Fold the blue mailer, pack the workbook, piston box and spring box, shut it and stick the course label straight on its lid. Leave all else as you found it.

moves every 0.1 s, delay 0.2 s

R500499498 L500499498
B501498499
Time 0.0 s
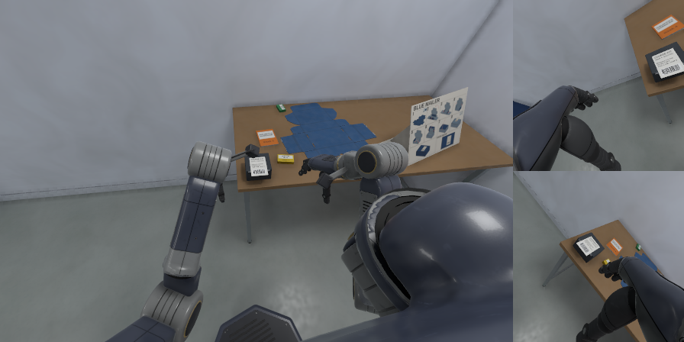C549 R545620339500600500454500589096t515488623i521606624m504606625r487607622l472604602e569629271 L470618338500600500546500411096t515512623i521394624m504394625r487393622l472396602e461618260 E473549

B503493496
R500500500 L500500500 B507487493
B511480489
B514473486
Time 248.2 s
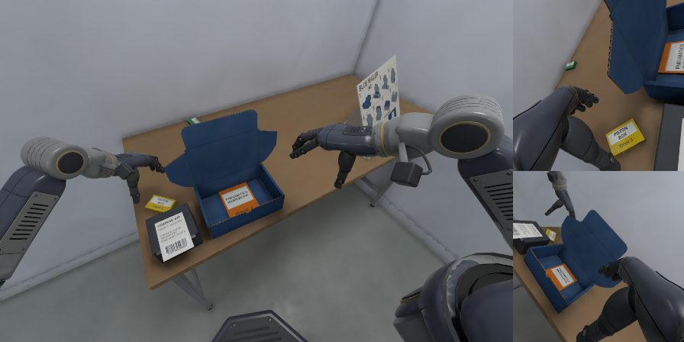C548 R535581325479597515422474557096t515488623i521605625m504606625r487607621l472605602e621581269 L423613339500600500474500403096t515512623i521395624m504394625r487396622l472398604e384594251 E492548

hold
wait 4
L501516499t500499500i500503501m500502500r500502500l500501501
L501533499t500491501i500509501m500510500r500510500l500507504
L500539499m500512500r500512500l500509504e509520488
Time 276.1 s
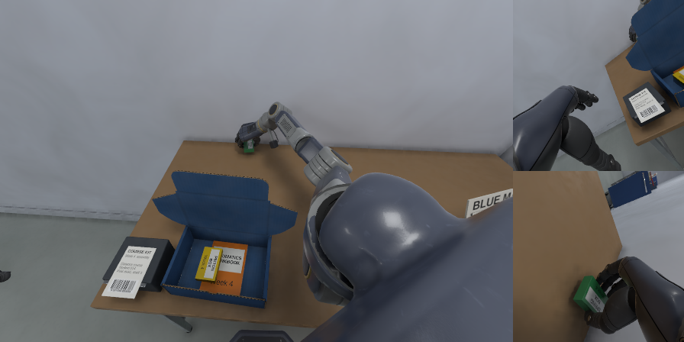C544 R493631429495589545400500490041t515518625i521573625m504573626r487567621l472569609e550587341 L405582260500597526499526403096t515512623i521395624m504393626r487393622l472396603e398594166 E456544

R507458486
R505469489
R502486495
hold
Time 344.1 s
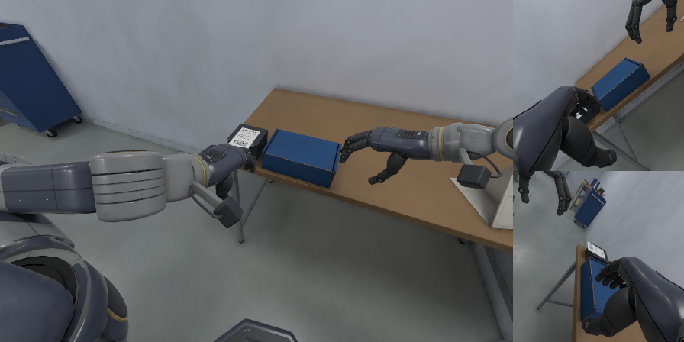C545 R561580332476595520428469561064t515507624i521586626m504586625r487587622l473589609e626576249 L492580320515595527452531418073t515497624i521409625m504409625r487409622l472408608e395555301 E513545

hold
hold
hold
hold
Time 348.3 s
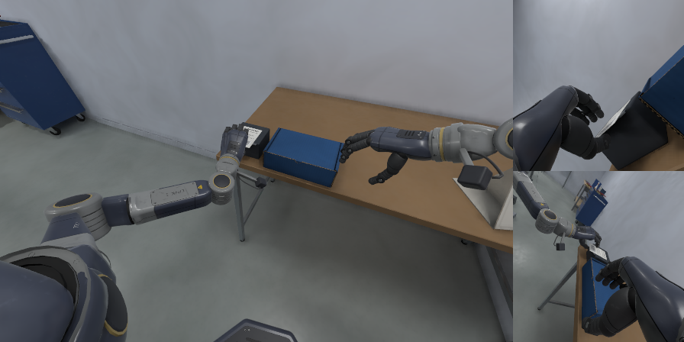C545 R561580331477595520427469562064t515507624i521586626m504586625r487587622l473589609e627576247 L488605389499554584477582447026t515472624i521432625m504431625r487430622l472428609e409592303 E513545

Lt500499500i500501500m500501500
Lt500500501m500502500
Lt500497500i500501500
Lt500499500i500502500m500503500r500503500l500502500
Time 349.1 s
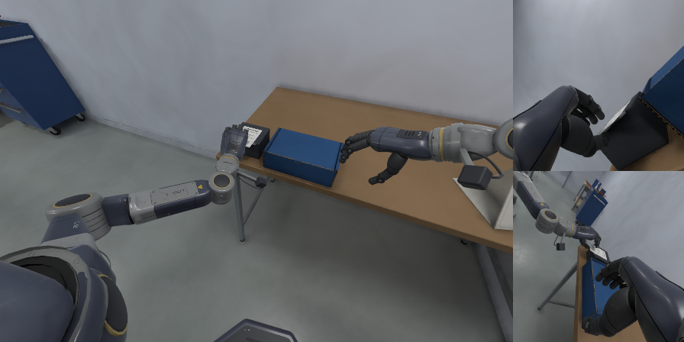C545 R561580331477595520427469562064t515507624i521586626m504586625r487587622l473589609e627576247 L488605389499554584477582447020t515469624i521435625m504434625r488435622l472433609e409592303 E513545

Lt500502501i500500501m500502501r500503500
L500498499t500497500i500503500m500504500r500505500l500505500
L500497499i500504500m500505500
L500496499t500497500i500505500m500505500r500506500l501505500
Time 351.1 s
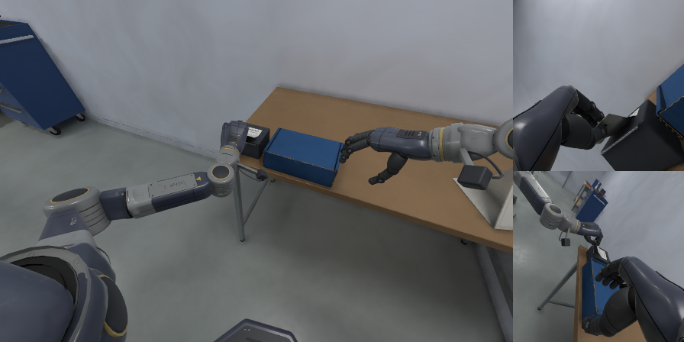C545 R561580331477595520427469562064t515507624i521586626m504586625r487587622l473589609e627576247 L489596392499554584477582447000t515459624i522448625m504448626r487451621l472451609e409587306 E513545

L501485502e502492505
L501485501e501492504
L500484500e500490504
L499475498e498486504
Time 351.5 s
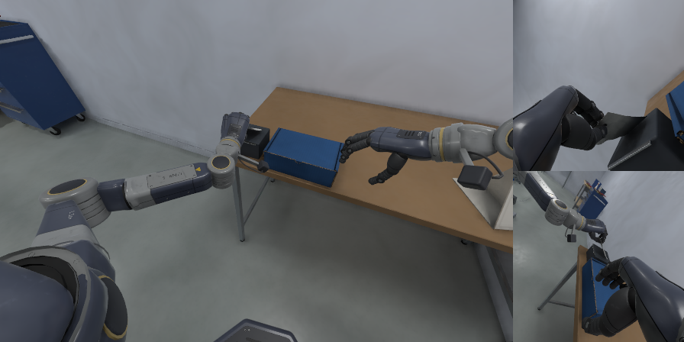C545 R561580331477595520427469562064t515507624i521586626m504586625r487587622l473589609e627576247 L490591393499554584477582447000t515459623i521448625m504449625r487452621l472451609e409583308 E513545

L498467496e497482504
L498463495e497479504
L498465495e499480504
L499479496e498487502
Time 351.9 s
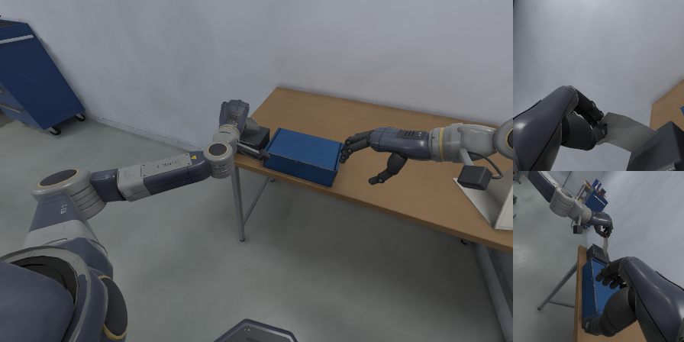C545 R561580331477595520427469562064t515507624i521586626m504586625r487587622l473589609e627576247 L489577392499554584477582447000t515459623i521448625m504449625r487452621l472451609e408575310 E513545

L499493498
hold
hold
R506503514497503497500 L521501493
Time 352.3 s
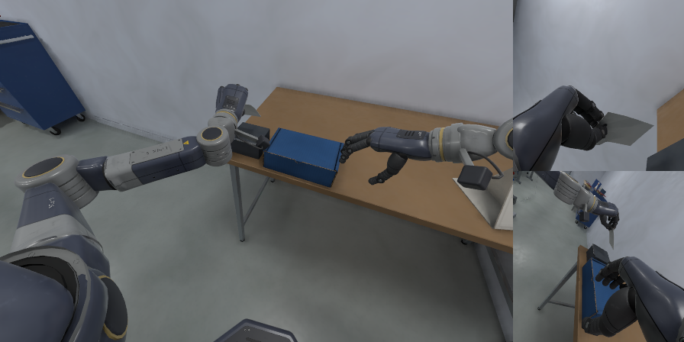C545 R561580331477595520427469562064t515507624i521586626m504586625r487587622l473589609e627576247 L489572391499554584477582447000t515459623i521448625m504449625r487452621l472451609e408572310 E513545

R513507529494505495500 L542501486501501501500e533502522
R515509536494506494500 L550502485501501502500e540499524
R515509536494506494500 L550502485501501502500e543498522
R515508534494506494500 L549502484501501502500e545500519
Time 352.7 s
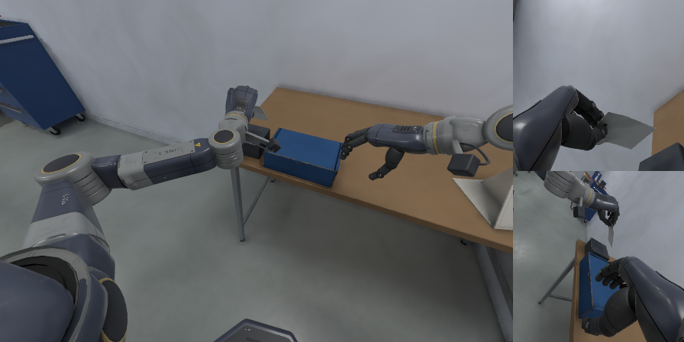C545 R565582339482597515429477567064t515507624i521586626m504586625r487587622l473589609e625571255 L501572388500553585476582448000t515459623i521448625m504449625r487452621l472451609e419572318 E513545

R515508533494506493500 L548501484501501502500e545502515
R515507534494506493500 L548501484501501502500e547500512
R514508535494506494500 L548502484501501502500e548498509
R514509535494507494500 L548502484501501502500e549500505
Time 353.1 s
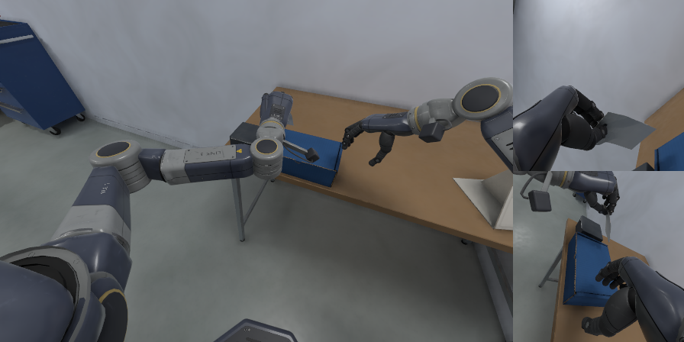C545 R573587357494600505435492575064t515507624i521586626m504586625r487587622l473589609e619563268 L526573381499552585472582450000t515459623i521448625m504449625r487452621l472451609e439572325 E513545

R513508532495506494500 L545501485501501501500e544499502
R508504519497503496500 L527500490t502489496m500505497r500501500
R502500506499501498500
hold
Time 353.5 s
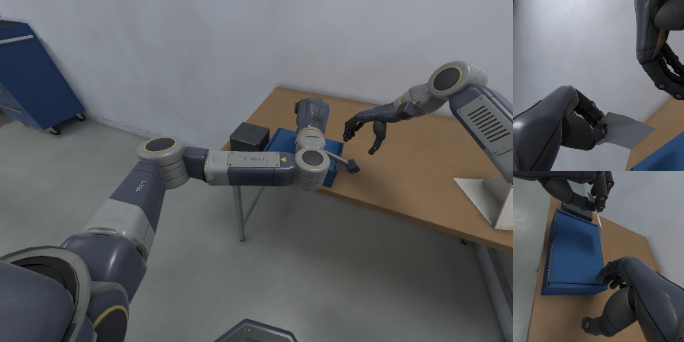C545 R578590369501600497441503580064t515507624i521586626m504586625r487587622l473589609e611558279 L543574375499551586470582451000t515459623i521448625m504449625r487452621l472451609e457571326 E513545

R498499498 L498499499500501500500
hold
Lr501501500
hold
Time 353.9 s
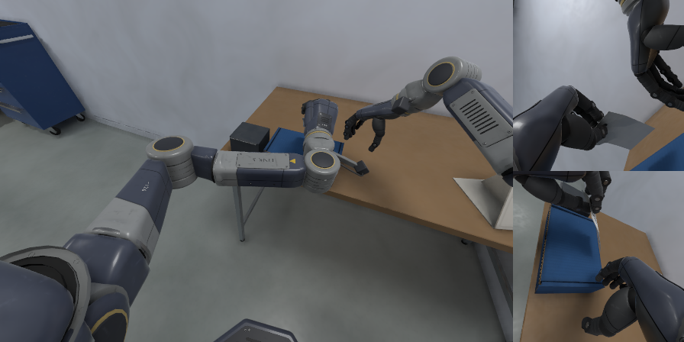C545 R579590370502600497441504581064t515507624i521586626m504586625r487587622l473589609e611558279 L544574375499551586470582451000t516459624i521448625m504449625r487453621l472451609e457571326 E513545

hold
R498499499 L498499499
R498499499
R498499499
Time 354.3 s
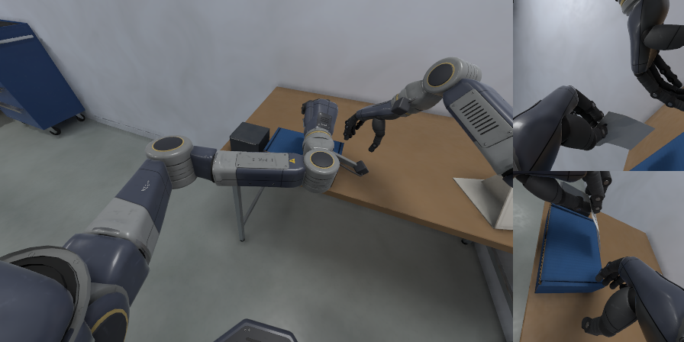C545 R579590370502600497441504581064t515507624i521586626m504586625r487587622l473589609e611558279 L544574375499551586469582451000t516459624i521448625m504449625r488454621l472451609e457571326 E513545

hold
hold
L502511504
L506522509
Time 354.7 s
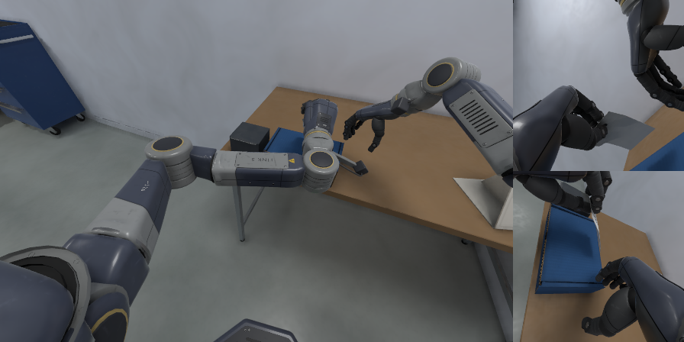C545 R578590370502600497441504581064t515507624i521586626m504586625r487587622l473589609e611558279 L544574375499551586469582451000t516459624i521448625m504449625r488454621l472451609e457571326 E513545

L505524508
L502519503
L499516499e502507498
L498515496e502506498
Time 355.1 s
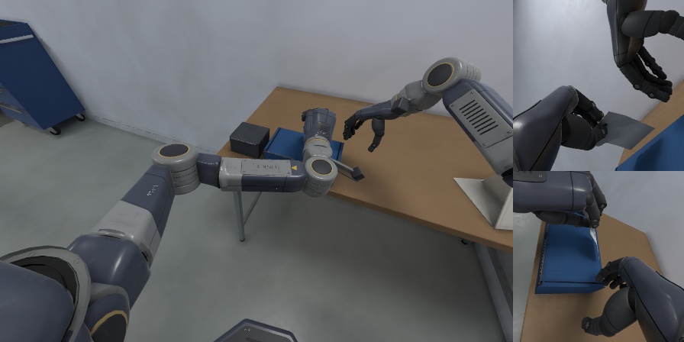C545 R578590370502600497441504581064t515507624i521586626m504586625r487587622l473589609e610558279 L546584378499551586469582451000t516459624i521448625m504449625r488454621l472451609e458576325 E513545

L496513493e501507498
L495513491e499508498
L495513491e499508498
L496513493e500507498
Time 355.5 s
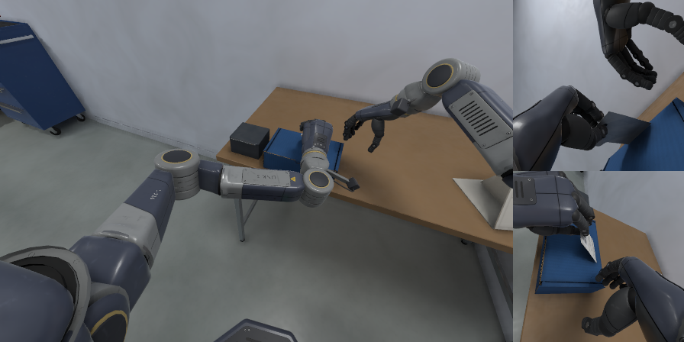C545 R578591370502600497441504581064t515507624i521586626m504586625r487587622l473589609e611558279 L545590376499551586470582451000t516459624i521448625m504449625r488454621l472451609e458580324 E513545

L497514494500499500500e500507498
L497515494e500507498
L497515494t501489496i499508496
L497513495
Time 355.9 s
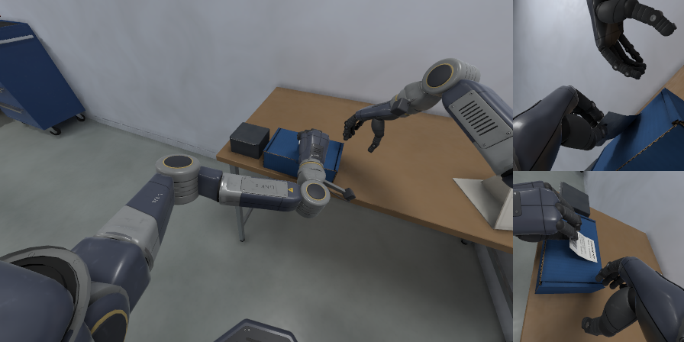C545 R578591370502600497441504581064t515507624i521586626m504586625r487587622l473589609e611558279 L544597373499551586470582451000t516459624i521448625m504449625r488454621l472451609e458583323 E513545

L498508496
hold
hold
hold
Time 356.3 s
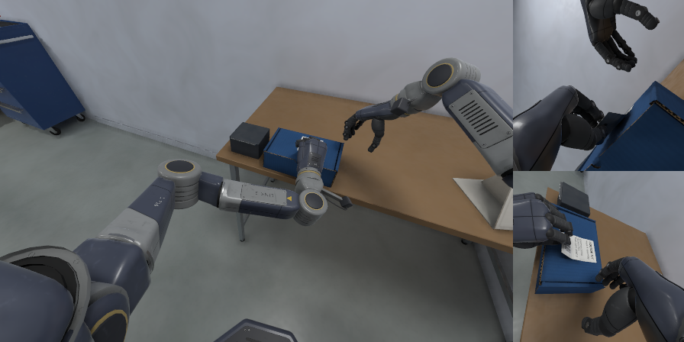C545 R578591370502600497441504581064t515507624i521586626m504586625r487587622l473589609e611558279 L543601372499551586470582451000t516459624i521448625m504449625r488454621l472451609e457585322 E513545

R481505509 L499499499500502500500
R463512519e478502521 L499499498500503500500
R455515523e472502525 L498499498500502500500
R458514522e471504523 L498499498500502500500
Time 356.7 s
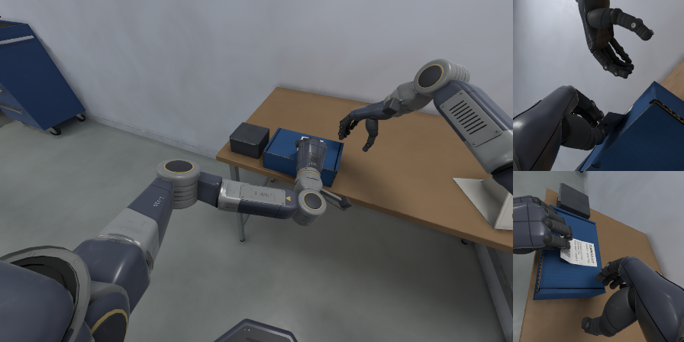C545 R570594374502600497441504581064t515507624i521586626m504586625r487587622l473589609e606559284 L543601372500551586469582451000t516459624i521448625m504449625r488454621l472451609e456585323 E513545

R468516515e477506517
R480517509 L499499498
R491517504
R497515500
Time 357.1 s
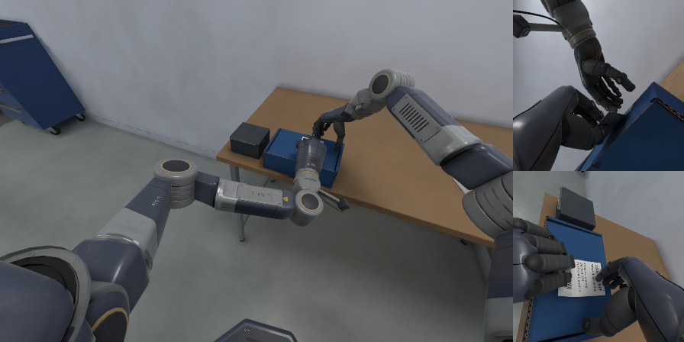C545 R556602382502600496441504581064t515507624i521586626m504586625r487587622l473589609e596561291 L543601371502551586468582452000t516459624i521448625m504449625r488454621l472451609e455585323 E513545

R500509498
Ri500502500
Rm500500501
hold
